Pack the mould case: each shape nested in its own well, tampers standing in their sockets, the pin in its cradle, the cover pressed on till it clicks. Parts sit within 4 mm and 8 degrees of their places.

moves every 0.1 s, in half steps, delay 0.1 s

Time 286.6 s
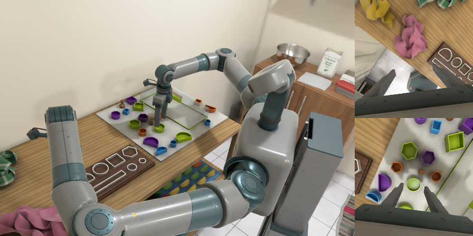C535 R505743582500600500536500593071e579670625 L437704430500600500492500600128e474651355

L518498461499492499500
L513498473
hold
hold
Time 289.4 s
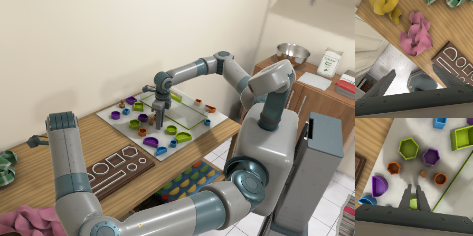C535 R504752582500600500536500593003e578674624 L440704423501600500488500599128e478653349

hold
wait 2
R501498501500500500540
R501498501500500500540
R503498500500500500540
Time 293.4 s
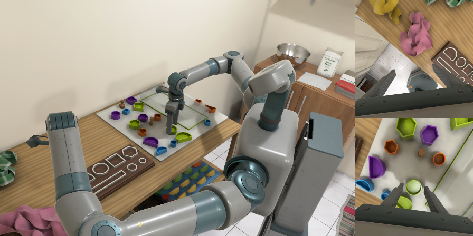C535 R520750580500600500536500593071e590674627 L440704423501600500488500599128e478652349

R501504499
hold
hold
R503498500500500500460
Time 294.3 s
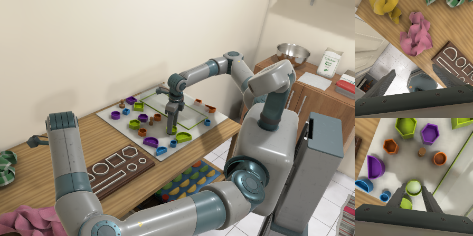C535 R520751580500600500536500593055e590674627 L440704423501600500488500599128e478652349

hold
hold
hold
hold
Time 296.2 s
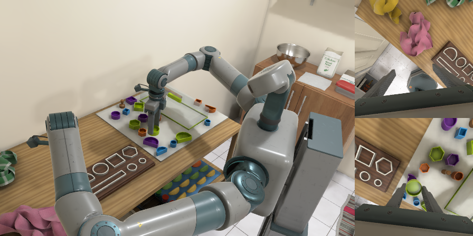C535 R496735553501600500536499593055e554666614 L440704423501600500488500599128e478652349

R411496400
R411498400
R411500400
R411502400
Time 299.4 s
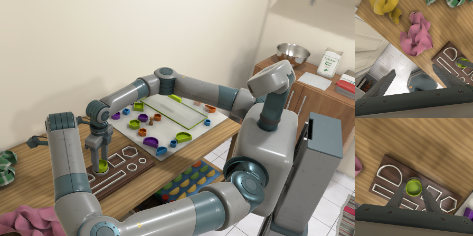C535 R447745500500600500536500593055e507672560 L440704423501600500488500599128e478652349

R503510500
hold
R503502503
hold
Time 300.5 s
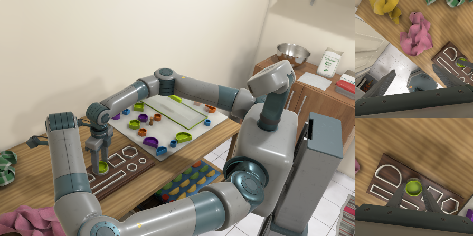C535 R447747500500600500536500593055e507672560 L440704423501600500488500599128e478652349

hold
hold
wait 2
R503474503
R504454507
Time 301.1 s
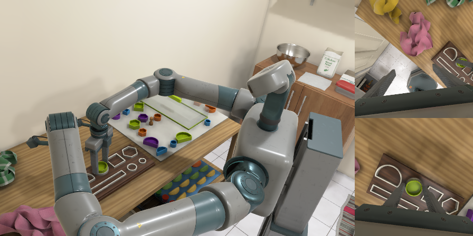C535 R447747500500600500536500593064e507672560 L440704423501600500488500599128e478652349

R508444529499498501500
R514452556500496500504
R522466590500492500500
R528476614500490500500e543488586
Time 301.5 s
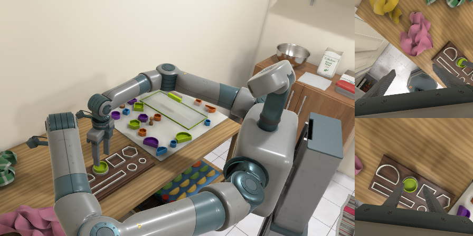C535 R448739506500600500535500594068e509669564 L440704423501600500488500599128e478652349

R532484627500488500500e553488593
R533490634500488500500e558490594
R533494634500488500500
R532494635501488499500
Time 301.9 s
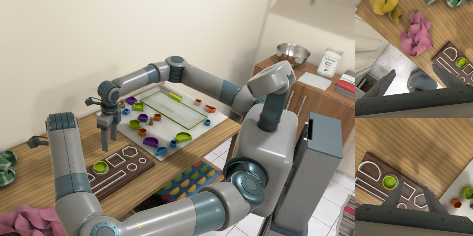C535 R453737527499600500528500596068e518666580 L440704423501600500488500599128e478653349

R533498634501488499500
R535502635501490499500
R535502635500490500500e563506570
R533502637500488500500e563506564
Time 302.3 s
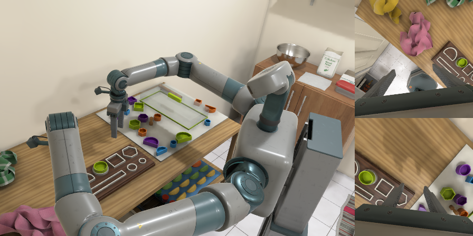C535 R458736550500600500522500598068e529667594 L440704423501600500488500599128e478653349

R532502635500488500500e564504558
R532506635500488500500e559506551
R532504635500488500500
R533504634500488500500
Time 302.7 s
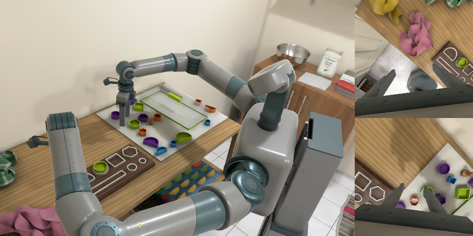C535 R463737573500600500515500599068e541668605 L440704423501600500488500599128e478652349

R535506635501488499500
R533506634501488499500
R532506635503490500500e542506527
R530508634501490501500e539504524
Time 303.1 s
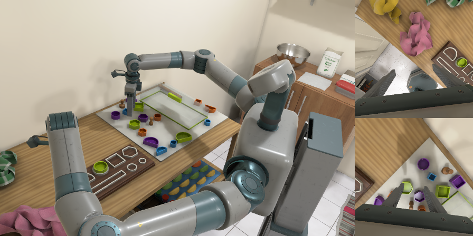C535 R469738596500600499507501600068e551669613 L440704423501600500488500599128e478652349

R532508630501488501500
R531510622501488501500
R526514603501490501500
R520516580503492500500
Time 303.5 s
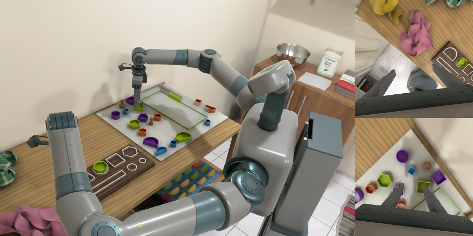C535 R474740618500600499501501600068e559670617 L440704423501600500488500599128e478652349

R513512546
hold
R503500506500500500500
hold
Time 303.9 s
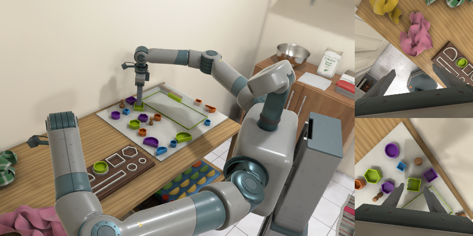C535 R475742626500600500498500600068e561672618 L440704423501600500488500599128e478652349

hold
hold
R503508497500502500500
R502520496
R501532499
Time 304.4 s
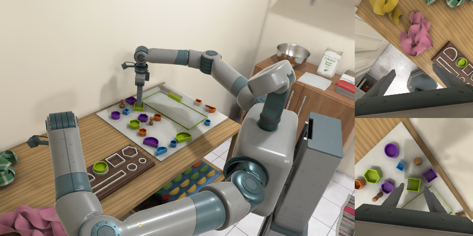C535 R475743626500600500498500600068e561672618 L440704423501600500488500599128e478652349

R501534499501502501500
R501530499
R501524499e492506497
R503516500
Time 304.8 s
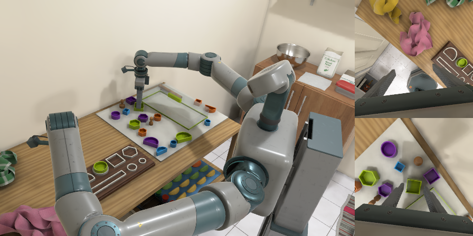C535 R475749626500600500499500600068e561675618 L440704423501600500488500599128e478652349

R501508499500500500500
R501504499
hold
hold
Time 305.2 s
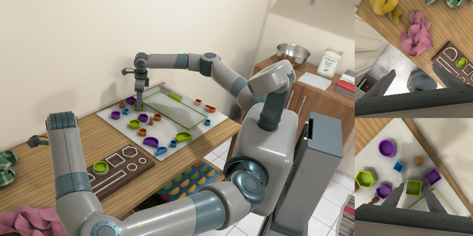C535 R475751626500600500499500600068e560675618 L440704423501600500488500599128e478652349

R501498499500500500460
R501496499500500500460
R501496499500500500460
R501498499500500500490
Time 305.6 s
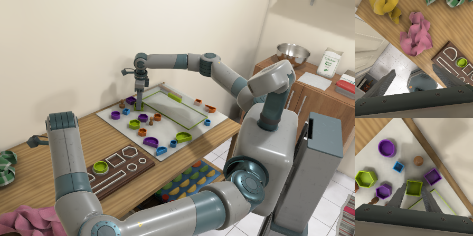C535 R475751626500600500500500600051e560675618 L440704423501600500488500599128e478652349

R501498499500500500490
R503498500500500500490
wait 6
R502498496
hold
hold
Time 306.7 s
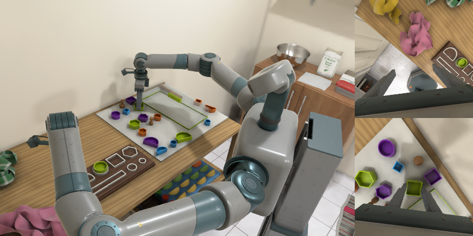C535 R475751626500600500500500600051e560675618 L440704423501600500488500599128e478652349

hold
R501470499
R500446497
R500428489500504500500
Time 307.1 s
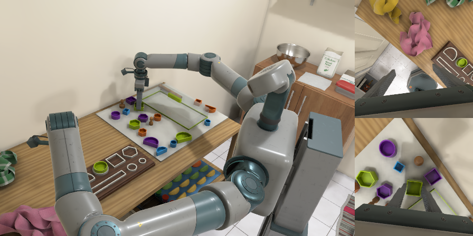C535 R475749625500600500499500600051e560675618 L440704423501600500488500599128e478652349

R499432473500508500500
R496444443500514500500
R492456413500520500500
R487468388500522500500e476480487
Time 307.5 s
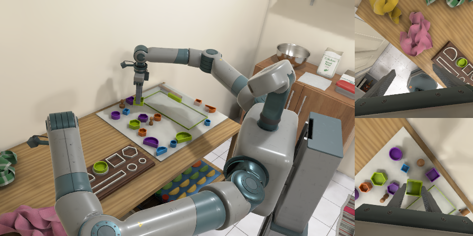C535 R474739620500600500505500600051e560670618 L440704423501600500488500599128e478652349

R485474374500522500500
R485480365499522499500
R485484365499524499500
R485488365497524500500e450494470
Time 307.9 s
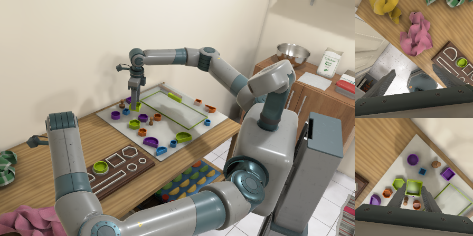C535 R472734598500600501518499598051e556667615 L440704423501600500488500599128e478652349

R485490365497524500500e446494466
R485492365499522501500e440488460
R484492364499522501500
R484494364499522501500
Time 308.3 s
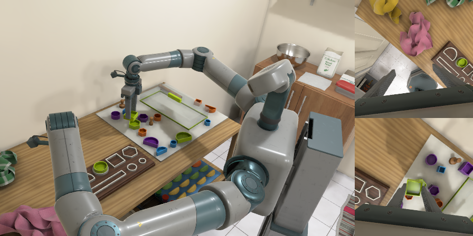C535 R468733576500600501532499595051e548666610 L440704423501600500488500599128e478652349

R485496365499524499500
R485498365499524499500
R485498365499524499500e431496436
R485500365499522501500e434492433
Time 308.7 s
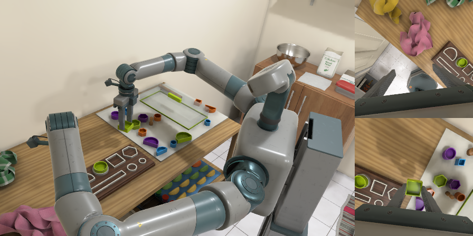C535 R465733552500600501545499589051e537665602 L440704423501600500488500599128e478652349

R487500367499522501500e431498427
R487506367499522501500e433504423
R486510372499524501500e434506419
R487520388499524501500
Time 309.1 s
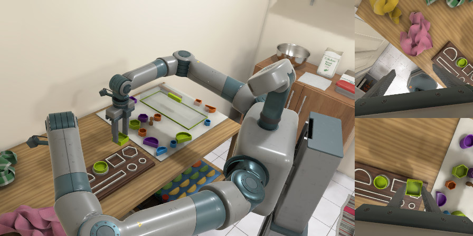C535 R462733529500600500557500582051e525663590 L440704423501600500488500599128e478652349

R490524411499522501500
R496536443499516501500
R499542470500512500500
R502534490
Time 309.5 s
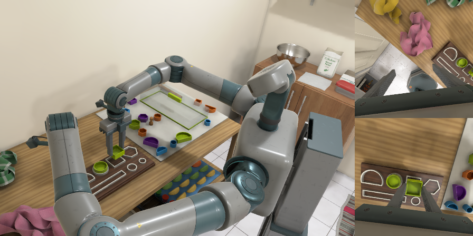C535 R460738515500600500566500575051e517666579 L440704423501600500488500599128e478652349

hold
hold
hold
hold
hold
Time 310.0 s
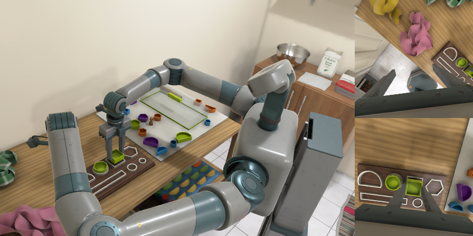C535 R460742514500600500568500574051e516668578 L440704423501600500488500599128e478652349

hold
R503498503
hold
R503498503
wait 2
R503500503
R503504503
R503506503
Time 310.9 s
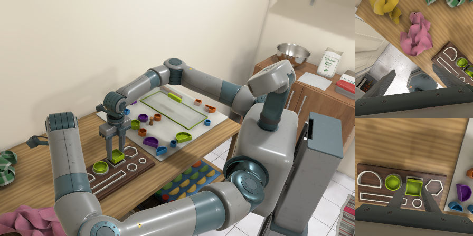C535 R460742515500600500568500574051e516668578 L440704423501600500488500599128e478652349

R501510501
R501512501
R503514500
R503514500
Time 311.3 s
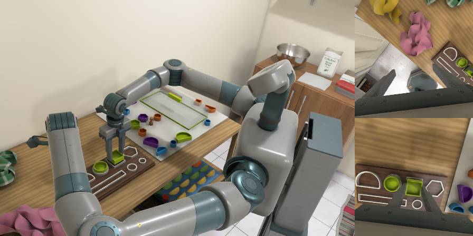C535 R460744515500600500568500574051e516670578 L440704423501600500488500599128e478652349

R503512500
R503510500
R503506500
R501504501
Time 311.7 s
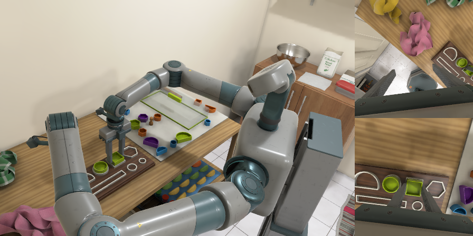C535 R460747515500600500568499574051e516671578 L440704423501600500488500599128e478652349

hold
hold
hold
R504498502499500501510
R504498502499500501509
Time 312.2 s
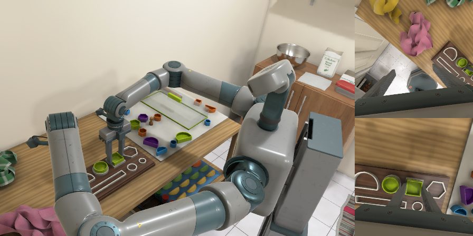C535 R460747515500600500568500574051e516672578 L440704423501600500488500599128e478652349

hold
hold
hold
hold
R501472501
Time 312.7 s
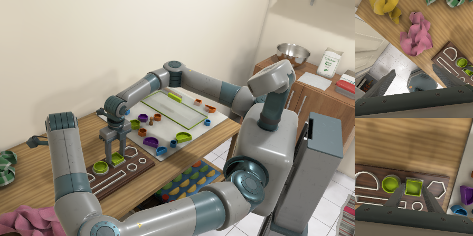C535 R460747515500600500568500574060e517672579 L440704423501600500488500599128e478652349

R503450506500502500500
R506440527500508500500e511462514
R516450554500518500510
R520466591500530500500
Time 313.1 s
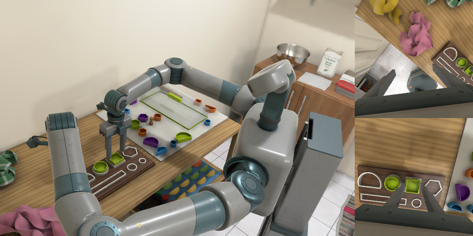C535 R460740517500600500570500572062e517668579 L440704423501600500488500599128e478652349

R525482617500540500500
R526494632500546500500
R527502637500546500500e567504577
R529506638500548500500e569506573
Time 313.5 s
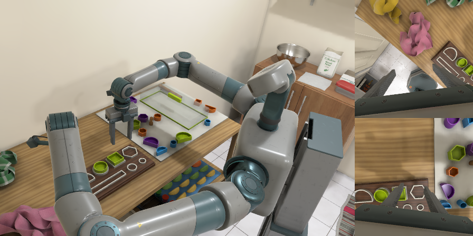C535 R464737536499600500584501554070e526666591 L440704423501600500488500599128e478652349

R527510639500548500500e573502568
R529512641500548500500
R527514639500546500500
R529512635501546499500
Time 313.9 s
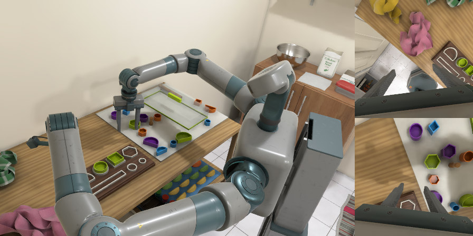C535 R468739560499600500596501528070e539666604 L440704423501600500488500599128e478653349

R528514628501546499500
R523512608501540499500
R518510585500532500500
R513506551501520501500e521500513
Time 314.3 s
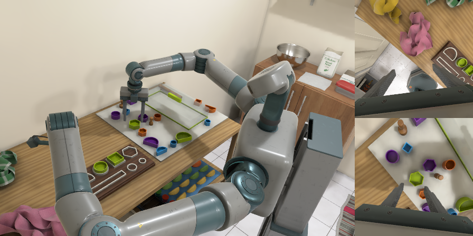C535 R473742581500600500600500503070e551669612 L440704423501600500488500599128e478653349

R506502524
hold
hold
hold
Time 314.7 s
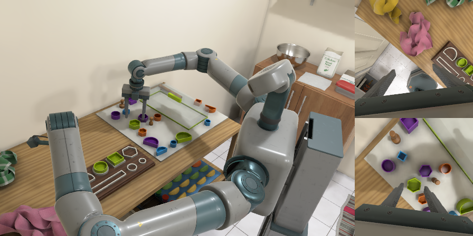C535 R473742585500600500600500496070e554668614 L440704423501600500488500599128e478652349

hold
R503498500
hold
R501498499
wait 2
R504510499
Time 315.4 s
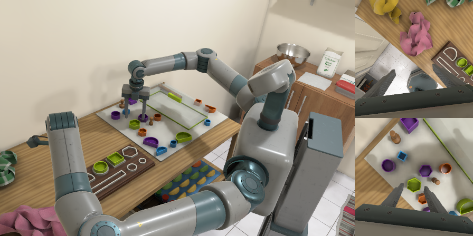C535 R473742585500600500600500497070e554668614 L440704423501600500488500599128e478652349

R504522499500498500500
R506532500
R503534500
R503530500
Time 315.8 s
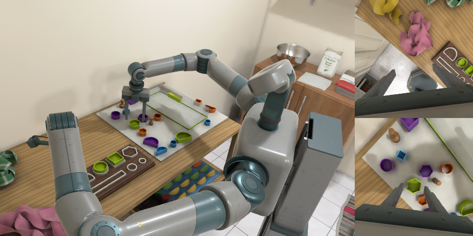C535 R474745585500600500600500497070e554670614 L440704423501600500488500599128e478652349

R503526500
R503518500 L503498500
R503510500
R501504499
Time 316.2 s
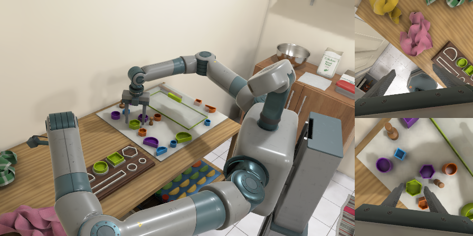C535 R474750585500600500600500498070e554673614 L440704423501600500488500599128e478652349

hold
hold
R503498500500498500460
R503498500500498500460
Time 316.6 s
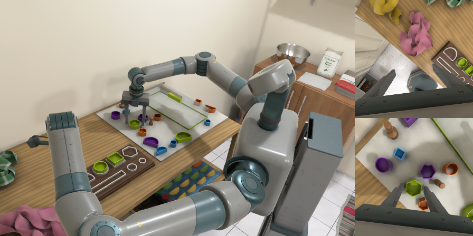C535 R474751585500600500600500498070e554673614 L440704423501600500488500599128e478652349

R503498500500500500460
R503498500500500500490
R503498500500500500490
R501498499500500500490
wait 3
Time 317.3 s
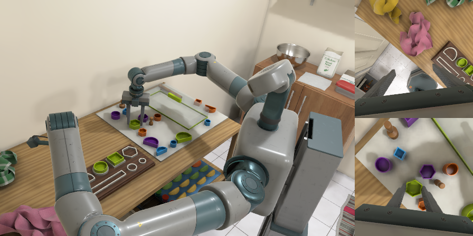C535 R474751585500600500600500498053e553673614 L440704423501600500488500599128e478652349

hold
R501474501
R503450500
R502432493500498500500
R505432482500494500500
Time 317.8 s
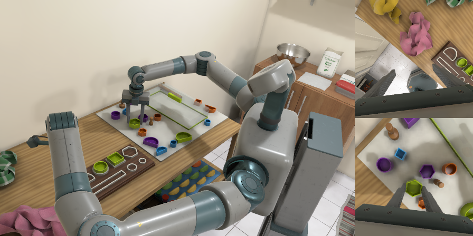C535 R474748585500600500600500498053e554672614 L440704423501600500488500599128e478652349

R503444456500488500500e483470488
R503458428500484500500e471476481
R501474400500482500500e457484472
R502484383499482499500e449492466
